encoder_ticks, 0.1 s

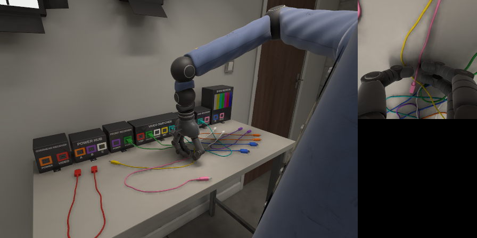R joints 108 36 -120 122 -73 1 165, 635 -201 11, 1 -10 -99, 99 12 0, 14, tips 0 -19 158, 15 18 159, -15 18 159. Torso joints 659. Base. Camera 82 250 423, 77 -55 -33, -58 -81 0
3281,2462,687,3433,1221,2064,3924,14,0,-19,158,15,18,159,-15,18,159,659,0,0,2048

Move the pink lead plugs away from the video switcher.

3271,2463,685,3430,1226,2052,3922,12,0,-18,158,15,17,159,-15,17,160,659,0,0,2048
